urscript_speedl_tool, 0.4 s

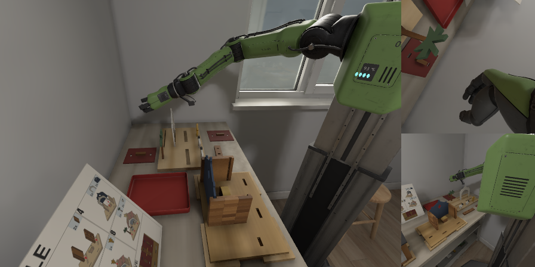R -226 294 748, -70 40 59, -57 18 -80, 23, tips 15 28 125, 24 66 126, 6 66 126, -10 40 66. Base. Camera 536, 2 50 87, 100 -4 0

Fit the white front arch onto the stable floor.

speedl(in_tool([0.025, -0.095, 0.031, 0.56, 0.14, 0.38]), a=5)
rq_move(194)
set_thumb([0.000, 0.000, 0.000])
set_index([0.000, 0.000, 0.000])
set_middle([0.000, 0.000, 0.000])
set_ring([0.000, 0.000, 0.000])
set_base([0.000, 0.000, 0.000])
